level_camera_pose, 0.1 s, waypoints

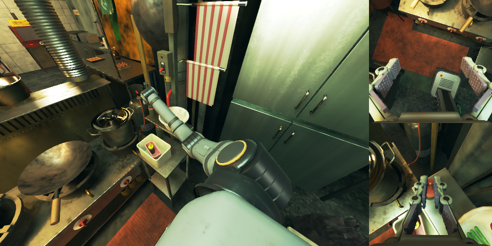R -225 461 687, -24 68 69, 94 0 33, 10. L -504 278 -134, -41 90 13, 32 2 95, 106. Camera 823, 0 68 73, 100 0 0
R444615422476568569594500533010 L374569216459590513532502595106

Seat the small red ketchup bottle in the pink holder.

R446616395476568569594500533000 L374569216458590513532502595106
